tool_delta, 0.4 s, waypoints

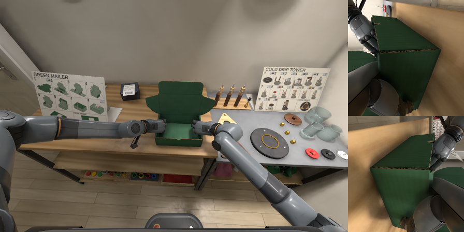R 144 596 444, 7 68 73, -100 0 9, 3, tips 13 38 121, 24 57 123, 6 58 123, -14 59 121. L -86 599 458, -4 67 74, -100 -5 -1, 5, tips 15 -37 123, 25 -58 124, 6 -58 124, -14 -58 122. Base. Head 0 49. Camera 1434, 0 75 66, 100 0 0

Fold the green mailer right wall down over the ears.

R516498515500500500498t505511497i500497499m500497499r500497499 L502499502501499500495t502487495i500505498m500504498r500504499
